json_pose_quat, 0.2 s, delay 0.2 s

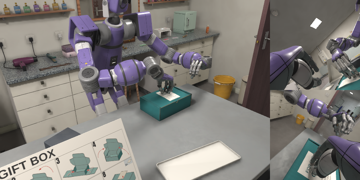R 418 77 933, -8 9 -99, 1 100 9, 8, tips 15 36 124, 21 59 125, 4 59 125, -12 60 122. L 472 241 1002, 29 -81 -50, -17 47 -87, 17, tips 15 -31 125, 21 -62 125, 4 -63 125, -13 -63 122. Base. Camera 1179 -695 1467, -72 54 -44, 61 79 -3
{"right": {"position": [0.418, 0.077, 0.933], "rotation": [0.041, -0.002, -0.998, -0.046], "gripper": 0.008, "thumb": [0.015, 0.036, 0.124], "index": [0.021, 0.059, 0.125], "middle": [0.004, 0.059, 0.125], "ring": [-0.012, 0.060, 0.122]}, "left": {"position": [0.472, 0.241, 1.002], "rotation": [0.086, -0.150, 0.853, -0.493], "gripper": 0.017, "thumb": [0.015, -0.031, 0.125], "index": [0.021, -0.062, 0.125], "middle": [0.004, -0.063, 0.125], "ring": [-0.013, -0.063, 0.122]}, "base": [0.000, 0.000, 0.000]}

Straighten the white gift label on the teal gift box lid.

{"right": {"position": [0.399, 0.082, 0.941], "rotation": [0.042, -0.001, -0.999, 0.003], "gripper": 0.050, "thumb": [0.016, 0.006, 0.124], "index": [0.021, 0.073, 0.125], "middle": [0.004, 0.073, 0.125], "ring": [-0.012, 0.072, 0.122]}, "left": {"position": [0.473, 0.241, 1.001], "index": [0.021, -0.061, 0.125], "middle": [0.004, -0.062, 0.125], "ring": [-0.013, -0.062, 0.122]}}
